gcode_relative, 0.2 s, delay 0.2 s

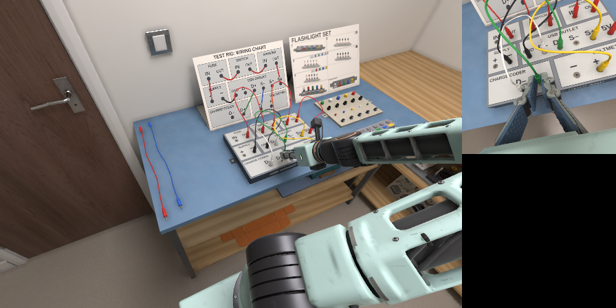R 391 -290 89, 67 2 -74, 0 -100 -2, 10. Base. Camera -8 103 684, 61 -27 -75, -41 -91 0

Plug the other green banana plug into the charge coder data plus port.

G91 G1 X0.1 Y0.1 Z-4.8 A-0.9 B-0.7 C-0.2 S0.0
